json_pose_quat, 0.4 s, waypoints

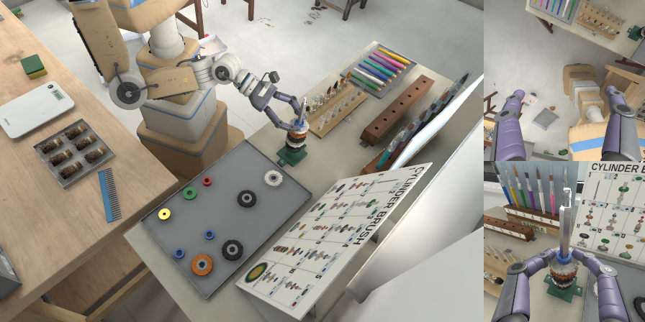R 559 -244 154, 91 -9 -40, -10 -100 -1, 25, tips 0 -22 147, 0 20 147. L 421 214 479, 0 0 -100, 0 -100 0, 126, tips 0 75 146, 0 -74 147. Base. Camera 622 -822 804, -20 51 -83, 93 37 1
{"right": {"position": [0.559, -0.244, 0.154], "rotation": [0.024, 0.836, -0.041, 0.546], "gripper": 0.025, "thumb": [0.000, -0.022, 0.147], "index": [0.000, 0.020, 0.147]}, "left": {"position": [0.421, 0.214, 0.479], "rotation": [0.001, -1.000, 0.000, 0.001], "gripper": 0.126, "thumb": [0.000, 0.075, 0.146], "index": [0.000, -0.074, 0.147]}, "base": [0.000, 0.000, 0.000]}

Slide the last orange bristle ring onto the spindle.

{"right": {"position": [0.559, -0.245, 0.155], "gripper": 0.033, "thumb": [0.000, -0.026, 0.147], "index": [0.000, 0.024, 0.147]}}
